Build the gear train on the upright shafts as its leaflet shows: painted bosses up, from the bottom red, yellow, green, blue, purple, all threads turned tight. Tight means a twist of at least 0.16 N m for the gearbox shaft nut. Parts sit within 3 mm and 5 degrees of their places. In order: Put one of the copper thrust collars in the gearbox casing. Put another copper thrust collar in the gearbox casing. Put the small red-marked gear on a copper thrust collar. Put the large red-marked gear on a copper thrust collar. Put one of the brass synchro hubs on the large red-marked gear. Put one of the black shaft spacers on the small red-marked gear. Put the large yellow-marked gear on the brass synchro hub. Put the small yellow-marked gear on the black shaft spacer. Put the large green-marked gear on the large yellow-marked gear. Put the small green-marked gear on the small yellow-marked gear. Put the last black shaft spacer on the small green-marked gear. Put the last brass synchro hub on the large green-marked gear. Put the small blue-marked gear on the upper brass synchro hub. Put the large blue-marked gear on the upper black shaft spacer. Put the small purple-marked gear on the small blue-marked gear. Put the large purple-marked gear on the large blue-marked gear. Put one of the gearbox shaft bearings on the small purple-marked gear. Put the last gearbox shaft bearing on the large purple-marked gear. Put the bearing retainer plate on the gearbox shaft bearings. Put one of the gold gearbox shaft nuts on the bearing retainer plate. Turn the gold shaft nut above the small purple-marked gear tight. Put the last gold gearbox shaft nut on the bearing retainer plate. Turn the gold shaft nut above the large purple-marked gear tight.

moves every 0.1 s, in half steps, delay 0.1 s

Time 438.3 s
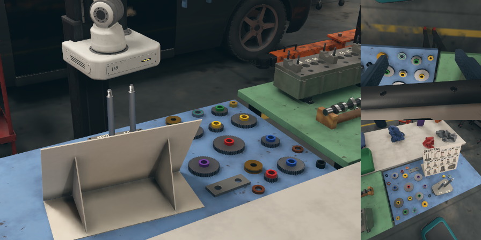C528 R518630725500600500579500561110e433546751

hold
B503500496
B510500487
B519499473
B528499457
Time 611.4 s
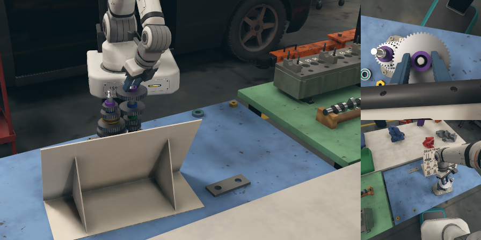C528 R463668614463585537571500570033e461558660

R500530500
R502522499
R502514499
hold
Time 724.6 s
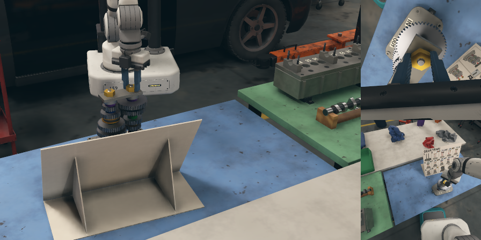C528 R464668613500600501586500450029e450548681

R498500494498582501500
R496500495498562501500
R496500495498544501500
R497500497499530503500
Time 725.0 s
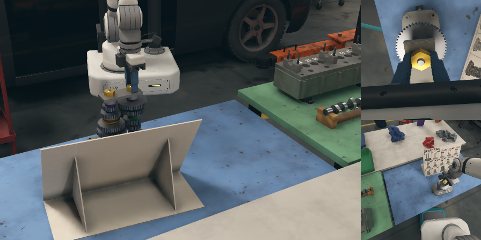C528 R464668613500600501550500413029e450548681

R497500497499516503500
hold
R497500497498502501500
hold
R500500500500500500500
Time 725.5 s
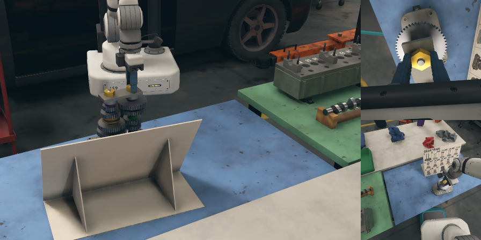C528 R464668613500600500537500407029e450548681

hold
hold
hold
R500500500500500500510
R500500500500500500509
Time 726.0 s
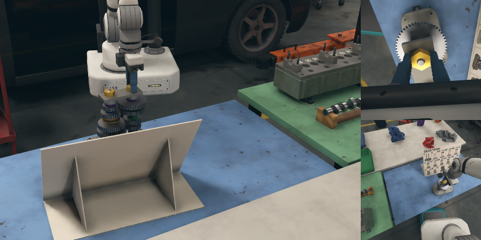C528 R464668613500600501537500407029e450548681

hold
hold
hold
hold
R497478499
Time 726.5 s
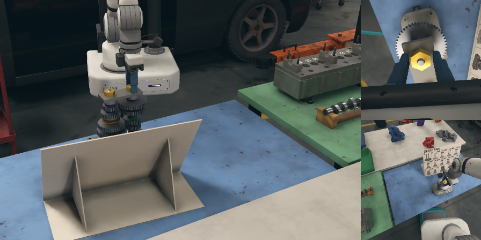C528 R464668613500600501537500407038e450548681

R497454497498502501540
R497430499498502501540
R500414500500500500540
R500402500500500500534
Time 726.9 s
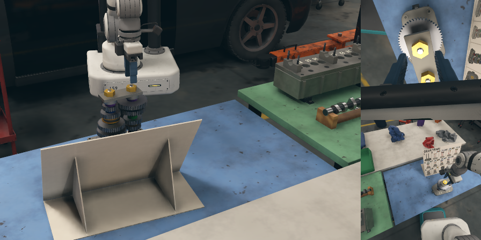C528 R464657612500600500536500407050e449547687

R498402501
R499420503
R500444500
R501472497
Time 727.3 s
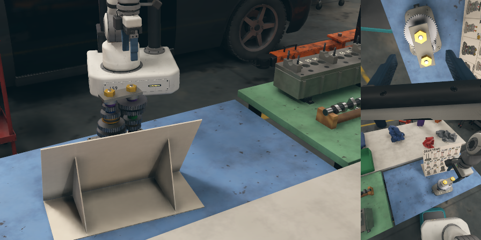C528 R464638612500600499536499407079e447546698

hold
hold
hold
hold
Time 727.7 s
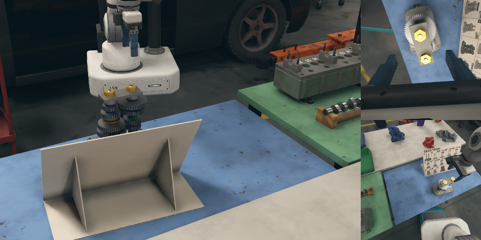C528 R464635612500600500536500407079e447546699

hold
hold
hold
hold
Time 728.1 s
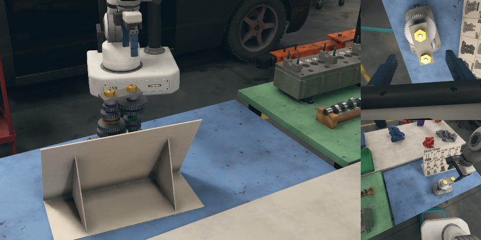C528 R464635612500600500536500407079e447546698

hold
hold
hold
hold
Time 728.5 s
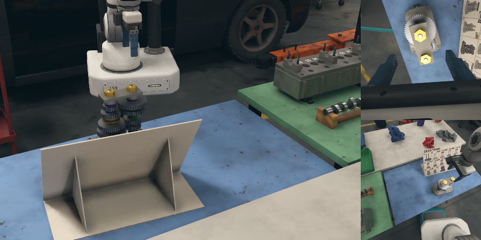C528 R464635612500600500536500407079e447546698

done
